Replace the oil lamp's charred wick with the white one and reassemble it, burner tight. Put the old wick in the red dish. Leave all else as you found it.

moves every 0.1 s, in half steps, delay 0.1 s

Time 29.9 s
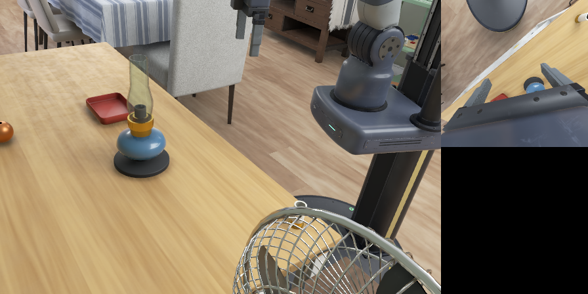C533 R521576480499600500523500403110e595487506

hold
R502500501 B505500500
B519498500
R497500501 B533497500
B541496500
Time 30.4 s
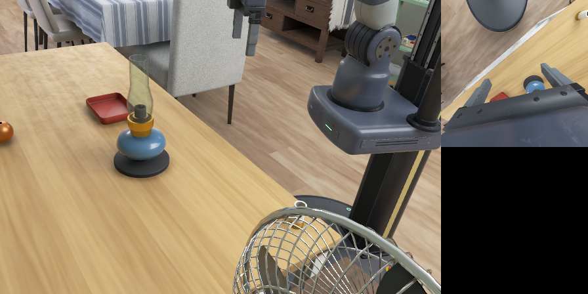C533 R515576479499600500523500403110e588487505

B539497500
B527498500
hold
hold
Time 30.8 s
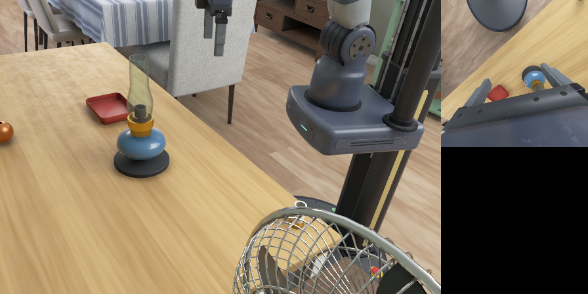C533 R501576477500600500523500403110e576487504

hold
hold
hold
hold
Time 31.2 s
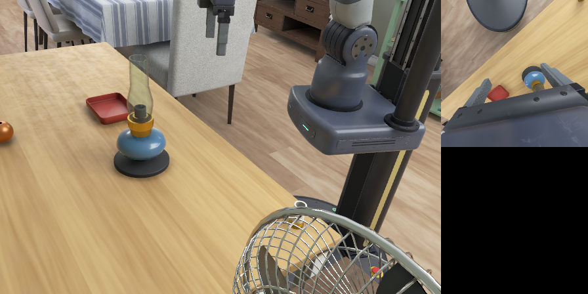C533 R503576477500600500523500403110e576487504

hold
R491494495500508500460
R476488486500518500460
R452486471500528500460
R430488458500534500462
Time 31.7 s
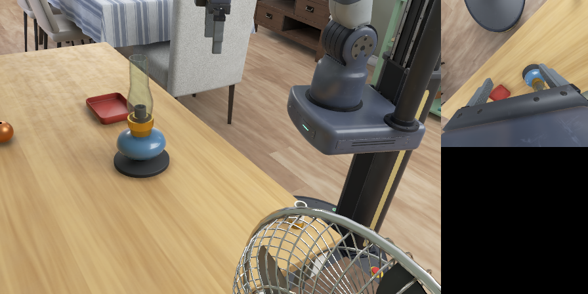C533 R499574475500600500514500401093e571488501

R417492448500536500500
R414494445500538500500
R414494445500538500500
R414494445499536502500
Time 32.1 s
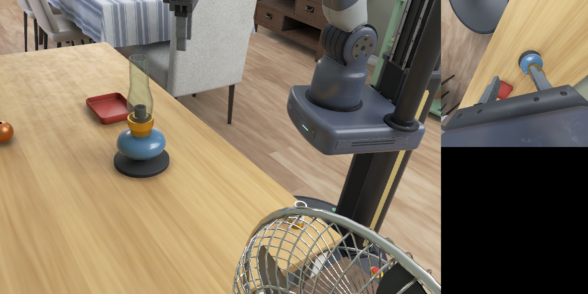C533 R481572463500600501486501401060e553495493

R421496450499532502500
R432498459499524502500
R454498472499514502500
R474498484499508502500
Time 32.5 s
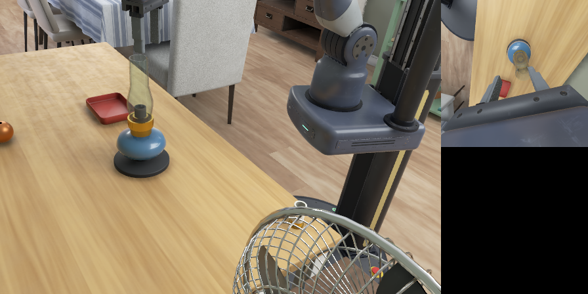C533 R463572452500600501464501407060e540504486

R490500494
hold
hold
hold
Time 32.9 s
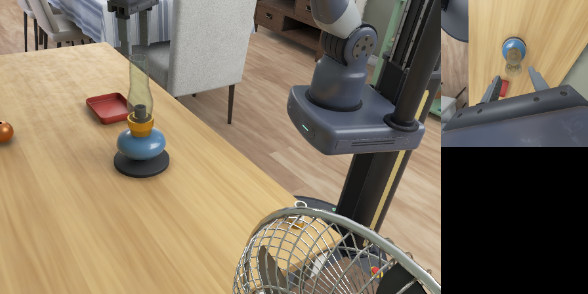C533 R462572451500600500462500407060e539506485

hold
hold
R504498505
hold
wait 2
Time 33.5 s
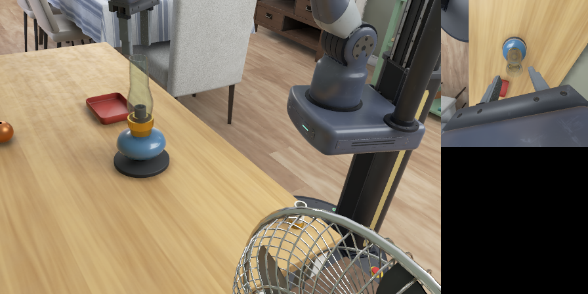C533 R462572451499600500463500407060e539505486

R505510503
R508526502498500499500
R506548501
R503562502
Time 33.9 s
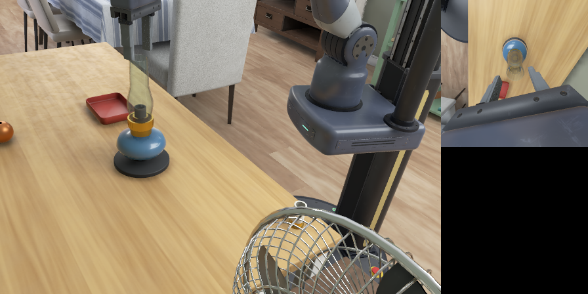C533 R463578451500600500463500407060e539505486

R503550502
R503530502
R502512501
hold
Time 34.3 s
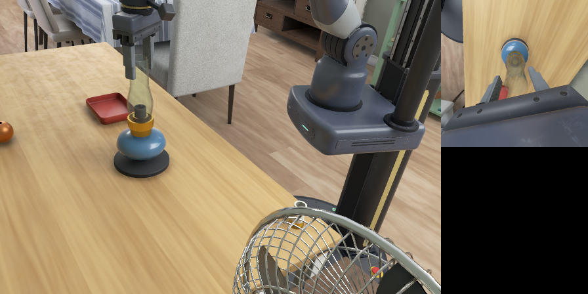C533 R463586451500600500463500407060e537507485

hold
R502496504500500500477
hold
hold
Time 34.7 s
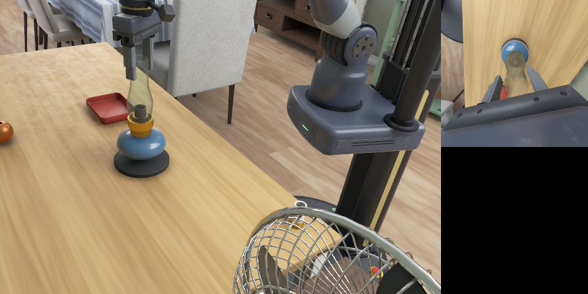C533 R463586452500600500463500407047e538507485

hold
R502500501
hold
R502500501500500500495
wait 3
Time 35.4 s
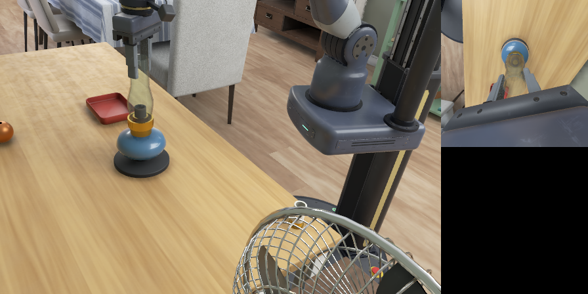C533 R463586451500600500463500407041e537507485

hold
R501484503500508500500
R501468503500516500500
R502448501500526500500
R503438499500532500500
R503442490500534500500
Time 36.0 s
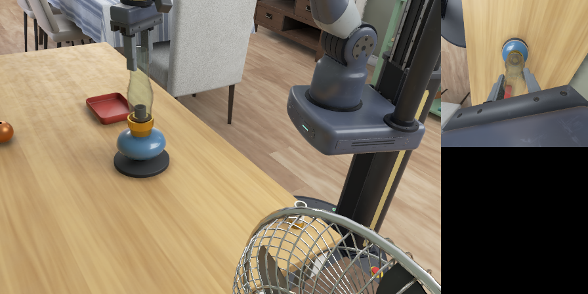C533 R463578451500600500449500414041e539505486

R506452478500534500500
R512470446500536500500
R516488419500536500500
R519514404500534500500
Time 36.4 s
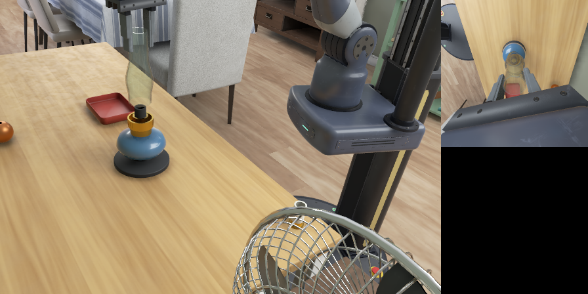C533 R465570443500600500428500431041e539507481

R518534405500534500500
R517554414500536500500
R517568426499536502500
R515584441499536502500
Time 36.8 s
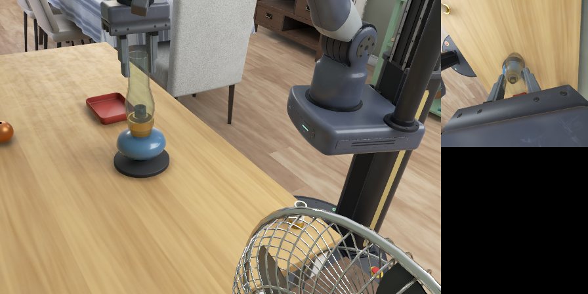C533 R468579422500600500412500452041e537515470

R511592455500534500500
R507598469498534499500
R506598483498534499500
R504586493499530502500
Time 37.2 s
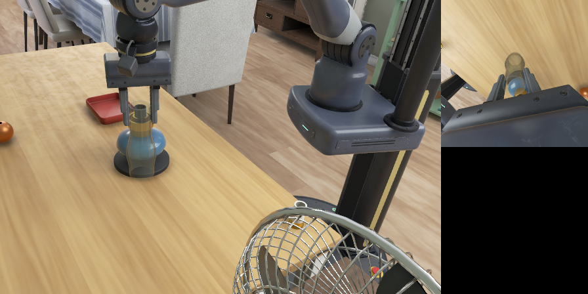C533 R470600413500600500403500477041e533522464

R503566499499524502500
R502542501500514500500
R501520503500506500500
R502508501
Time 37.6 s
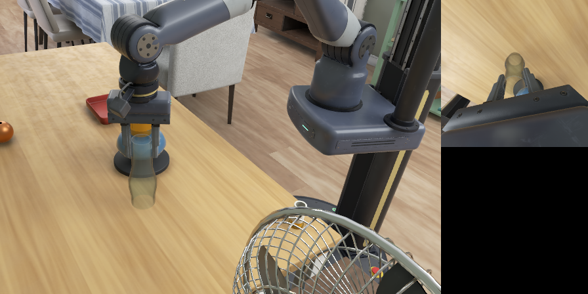C533 R470614412500600500400500492041e532526462

hold
hold
R501498503
hold
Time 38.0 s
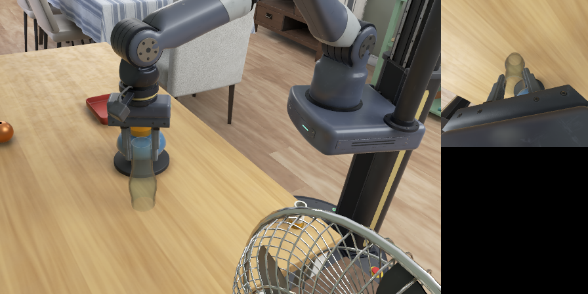C533 R470614412500600500400500492041e532526462

hold
hold
R502498501500500500514
hold
hold
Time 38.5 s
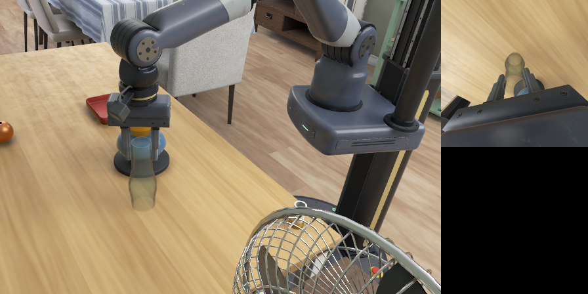C533 R470614412500600500400500492047e532526462

hold
R501492503499502502523
R501480503500508500500
R502462504500516500500
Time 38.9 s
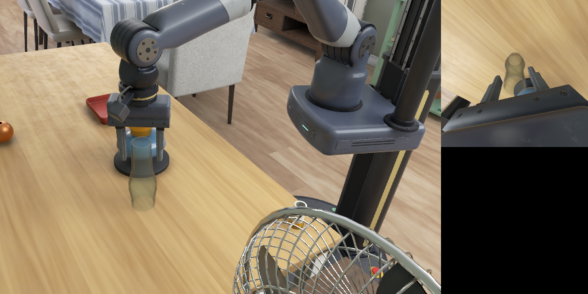C533 R470613412500600500400500494068e532525462

R502442504500522500500
R500430512500524500500
R496438530500524500500
R490456555500526500500
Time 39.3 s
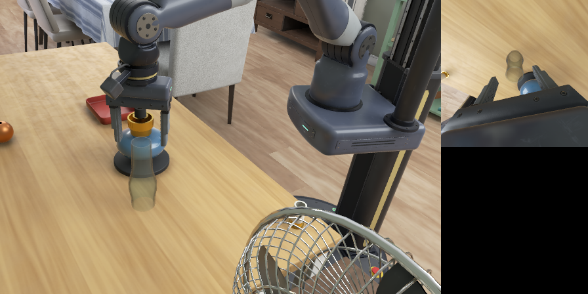C533 R470601414500600500401500510078e534520465

R488476582500526500500
R484490600500526500500
R482500606500526500500
R485510603500524500500
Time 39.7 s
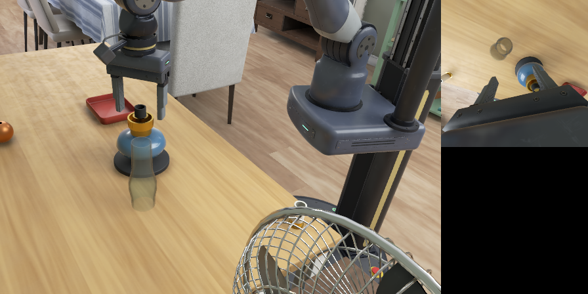C533 R467597432500600500404500529078e535512476

R485516594500520500500
R488518574502516501500
R493514547502510501500
R499512525
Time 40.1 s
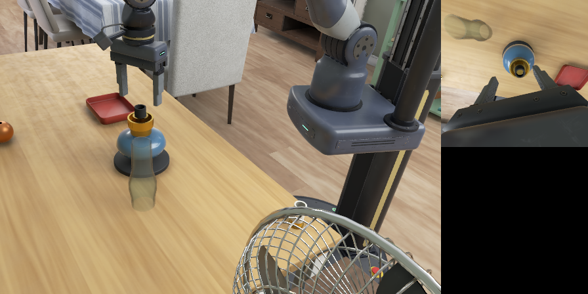C533 R463600450500600500410500543078e534510483

R501508510
hold
R502500501
hold
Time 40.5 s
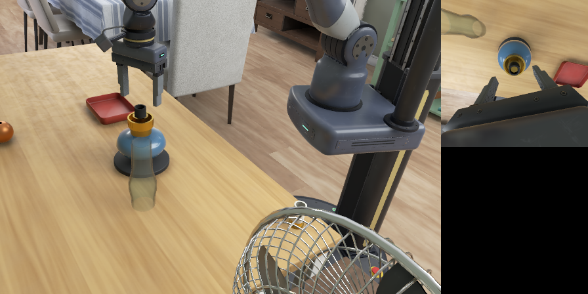C533 R463602451500600500410500543078e534510483

hold
R500514500
R499536497
R499562497
R500576500
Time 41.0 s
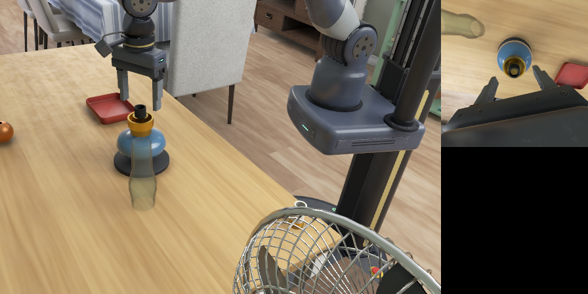C533 R463607451500600500410500543078e531513482

R501564503
R502538504
R503516502
hold
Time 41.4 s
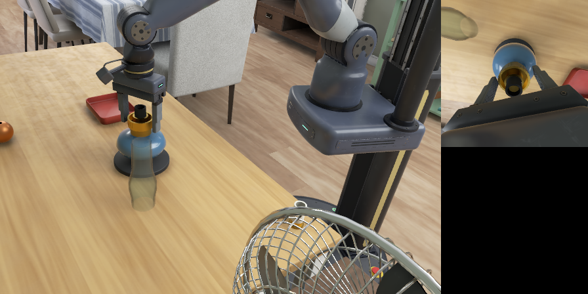C533 R463620451500600500410500543078e528517481

hold
R502496501500500500474
hold
hold
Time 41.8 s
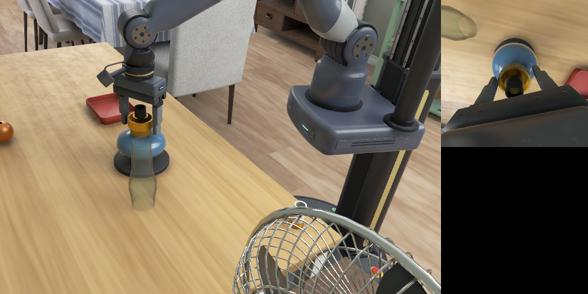C533 R463620451500600500410500543069e528517481

hold
hold
hold
R501498503500500500492
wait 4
R502498501500492500500
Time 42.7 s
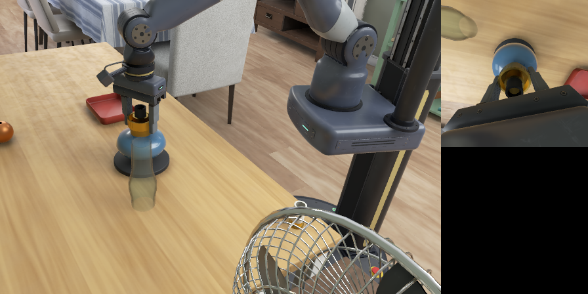C533 R463620451500600500410500543059e528517481

R502498501500484500500
R502498501498472499500
R502498501498462499500
R502498501498446499500
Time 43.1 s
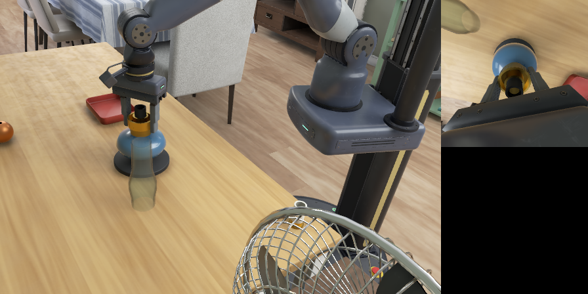C533 R463620451500600500403500526059e528517481

R502498501498430499500
R502498501498416499500
R502498501498406499500
R502498501498400499500
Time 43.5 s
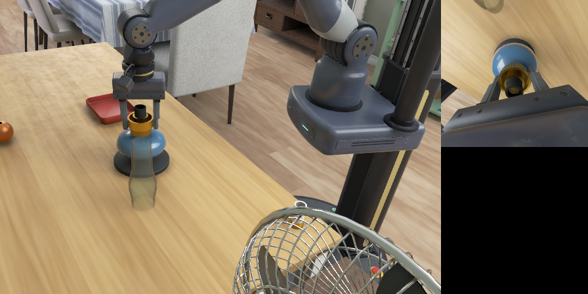C533 R463620451500600500406500466059e528517481

R502498501498398499500
R502498501500400500500
R502498501500400500500
R502498501500400500500
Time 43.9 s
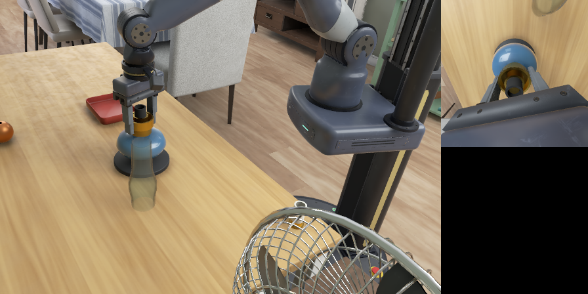C533 R463620451500600500456500410059e528517481

R502498501500400500500
R502498501498398499500
R502498501498398499500
R502498501498398499500
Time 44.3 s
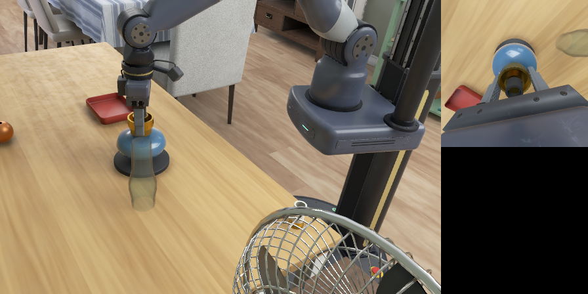C533 R463620451500600501530500405059e528517481

R502498501498400499500
R502498501498400499500
R502498501498400499500
R502498501498400499500
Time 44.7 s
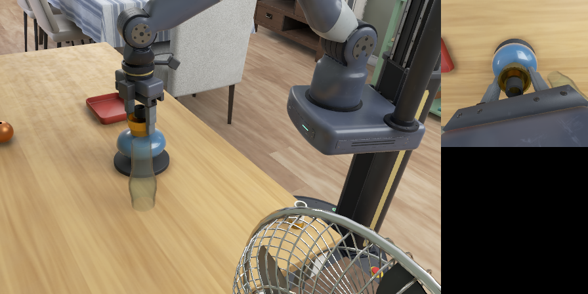C533 R463620451500600501588501452058e528517480

R502498501498400499500
R502498501498400499500
R502498501498400499500
R503498502498400499500
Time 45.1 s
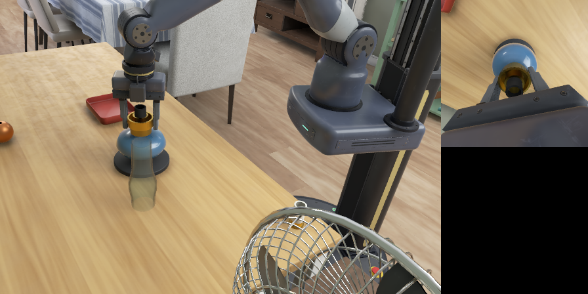C533 R463620451499600500597501525059e528517481

R503498502498398499500
R503498502499398497500
R502498501500404500500
R502498501500418500500
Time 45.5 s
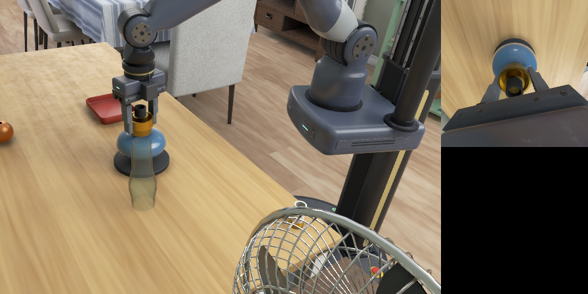C533 R463619451500600500554500584059e528517481

R502498501500438500500
R502498501500468500500
R502498501500490500500
hold
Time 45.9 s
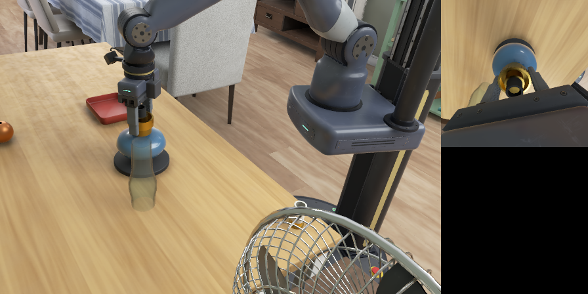C533 R463619451500600500527500596058e528517481

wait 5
R502498501500504500510
R502498501500510500508
R502498501500530500500
R502498501500554500500
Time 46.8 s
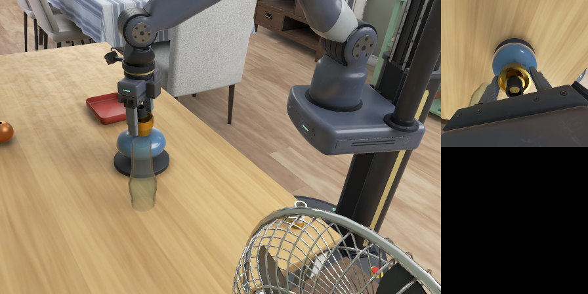C533 R463619451500600500533500594066e528517481

R502498501500576500500
R502498501500594500500
R501498503500602500500
R501498503500604500500
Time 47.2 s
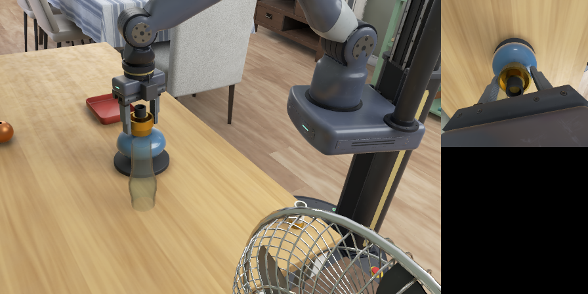C533 R463619450500600500581500558066e528517481

R501498503501604498500
R502498501501604498500
R502500501500602500500
R502498501502604501500
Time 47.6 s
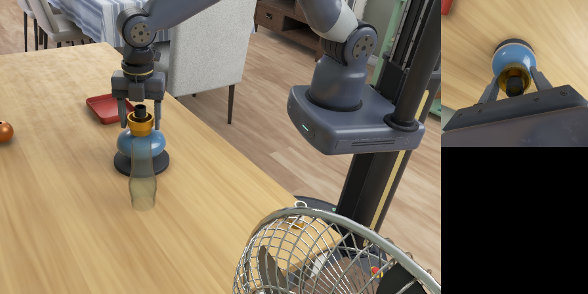C533 R463619451500600500599500484066e528517481

R502498501502604501500
R502498501500604500500
R501498503500604500500
R501498503500604500500
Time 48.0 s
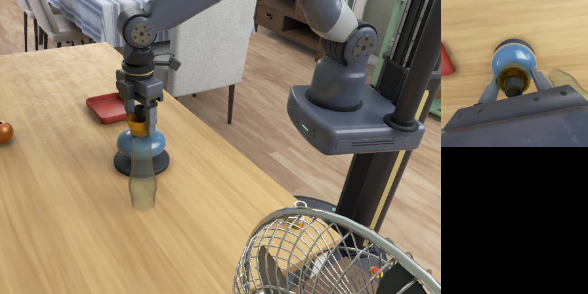C533 R463619451500600500558500419066e528517481

R502498501500602500500
R502498501500602500500
R502498501500602500500
R502498501500602500500
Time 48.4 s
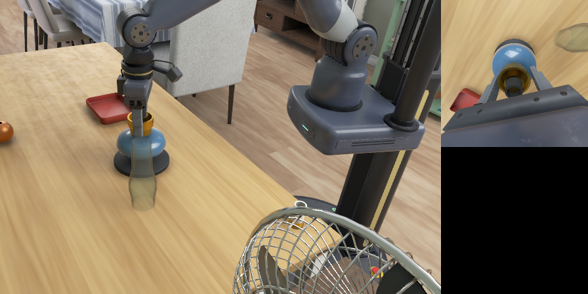C533 R463619451500600500475500403066e528517481

R501498503500604500500
R501498503502604501500
R502498501502604501500
R503498499500602500500
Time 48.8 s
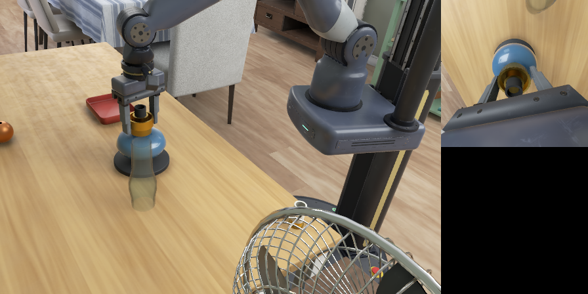C533 R463619451500600500419500441066e528517481

R503498502500604500500
R501498503500600500500
R501498503500586500500
R501498503500568500500
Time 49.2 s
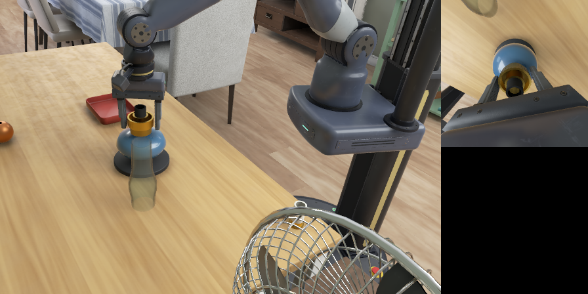C533 R463619451500600500401500513066e528517481

R502498501500544500500
R502498501500524500485
R502498501500506500500
R502498501500492500500
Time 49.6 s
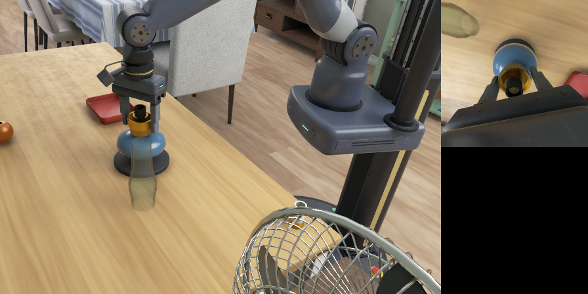C533 R463619451501600500409501541059e528517481

R502498501499472502500
R502498501499452502500
R502498501500428500492
R502498501500406500500
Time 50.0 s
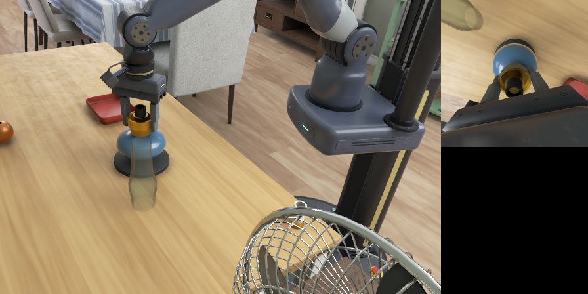C533 R463619451500600500401500515059e528517481

R501498503499394502500
R501498503499392502500
R501498503500392500500
R502498501500394500500
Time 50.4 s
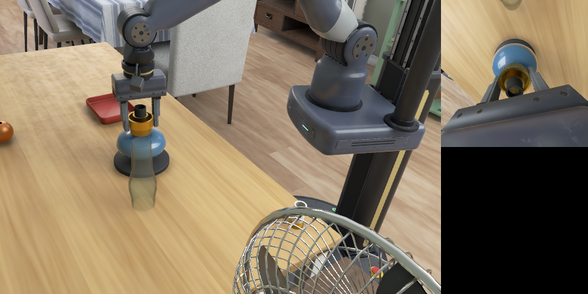C533 R463619451500600500419500441058e528517481

R502498501497394501500
R500498500498394499500
R500498500498394499500
R500498500497392501500
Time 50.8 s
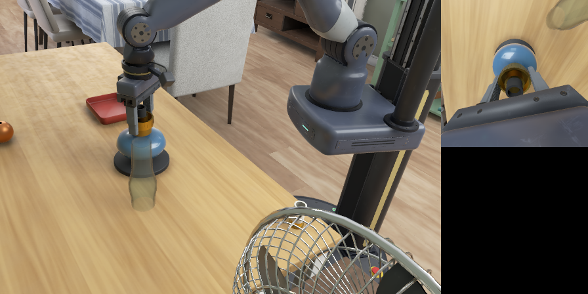C533 R463619451501600500487501401058e528517481

R500498500497394501500
R500498500497396501500
R500498500497394501500
R500498500497392501500
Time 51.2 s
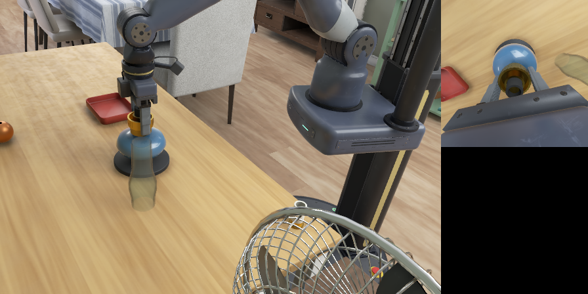C533 R463619451500600501562501422058e528517480

R500498500498394499500
R500498500498394499500
R501498498498394499500
R501498498498394499500
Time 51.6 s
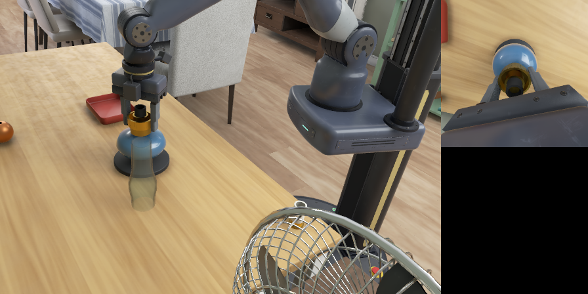C533 R463619451499600501600501491058e528517481

R503498499498394499500
R503498499498396499500
R503498499499392497500
R503498499499396497500
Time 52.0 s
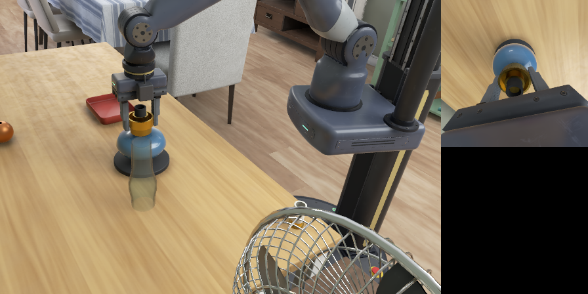C533 R463619451499600500576501565058e528516481

R503498499499416497500
R503498499499440497500
R502498501500468500500
R502498501500488500500
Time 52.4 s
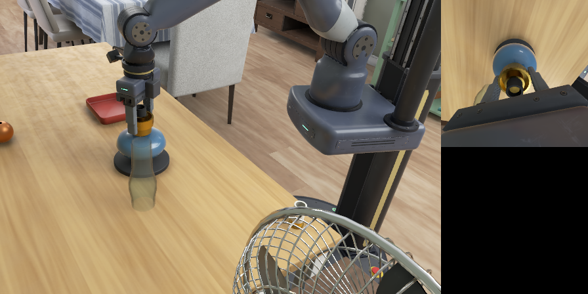C533 R463619451500600500529500596058e528517481

hold
hold
R503498499500504500510
R503498499500512500508
